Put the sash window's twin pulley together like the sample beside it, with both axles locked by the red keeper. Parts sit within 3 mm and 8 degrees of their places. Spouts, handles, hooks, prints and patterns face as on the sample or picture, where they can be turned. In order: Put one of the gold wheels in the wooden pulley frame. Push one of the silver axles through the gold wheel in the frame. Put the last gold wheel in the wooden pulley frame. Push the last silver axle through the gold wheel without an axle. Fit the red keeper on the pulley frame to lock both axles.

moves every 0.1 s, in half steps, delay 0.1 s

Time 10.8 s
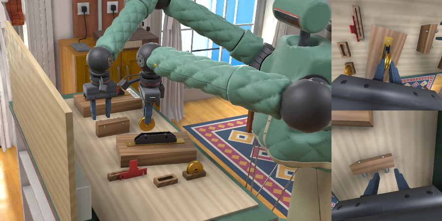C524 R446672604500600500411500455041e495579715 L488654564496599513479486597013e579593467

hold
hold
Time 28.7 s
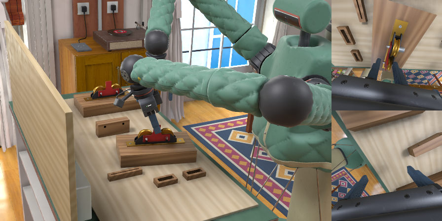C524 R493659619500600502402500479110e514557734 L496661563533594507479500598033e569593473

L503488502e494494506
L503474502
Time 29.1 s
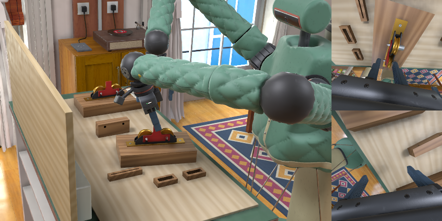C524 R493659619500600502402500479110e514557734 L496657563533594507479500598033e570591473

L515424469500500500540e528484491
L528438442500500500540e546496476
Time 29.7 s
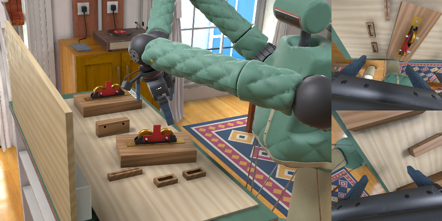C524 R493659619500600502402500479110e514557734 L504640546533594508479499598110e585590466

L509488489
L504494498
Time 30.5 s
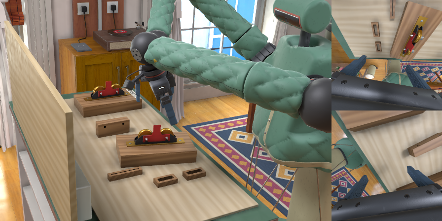C524 R493659619500600502402500479110e514557734 L505638543533594508479499598110e588590464

hold
hold
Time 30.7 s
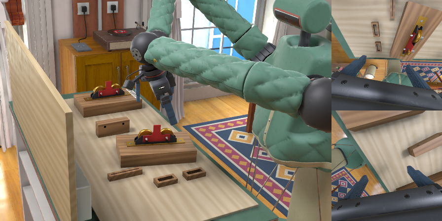C524 R493659619500600502402500479110e514557734 L505638543533594508479499598110e588590464

hold
hold
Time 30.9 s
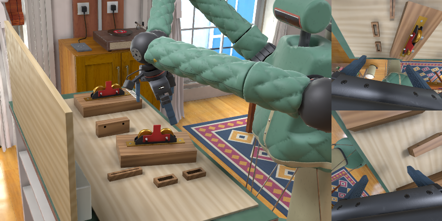C524 R493659619500600502402500479110e514557734 L505638543533594508479499598110e588590464

hold
hold
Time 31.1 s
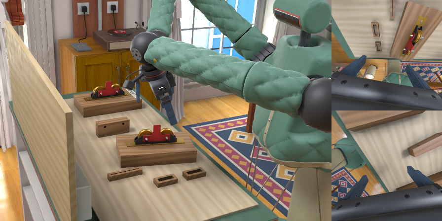C524 R493659619500600502402500479110e514557734 L505638543533594508479499598110e588590464

done
